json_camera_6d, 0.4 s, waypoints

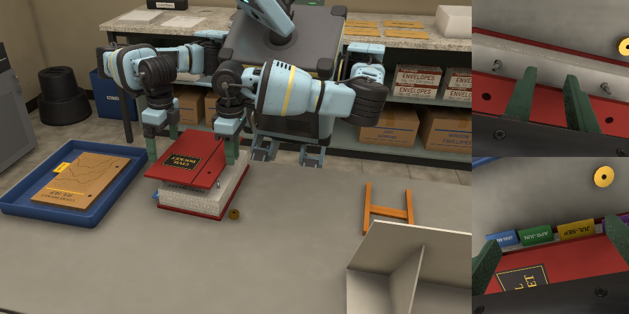R -193 -29 1034, -3 84 54, 32 -51 80, 110. L -8 -2 991, 3 85 53, -31 51 -80, 29. Base. Camera 632, -1 -85 -53
{"right": {"position": [-0.193, -0.029, 1.034], "rotation": [-0.948, -0.196, 0.250, 0.316, -0.507, 0.802], "gripper": 0.110}, "left": {"position": [-0.008, -0.002, 0.991], "rotation": [0.951, 0.134, -0.280, -0.308, 0.509, -0.803], "gripper": 0.029}, "base": [0.000, 0.000, 0.000]}

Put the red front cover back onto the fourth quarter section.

{"right": {"position": [-0.165, -0.017, 1.033], "rotation": [-0.952, -0.168, 0.254, 0.305, -0.512, 0.803], "gripper": 0.110}, "left": {"position": [0.004, 0.008, 0.994], "rotation": [0.954, 0.157, -0.255, -0.300, 0.511, -0.806], "gripper": 0.029}, "base": [0.000, 0.000, 0.000]}
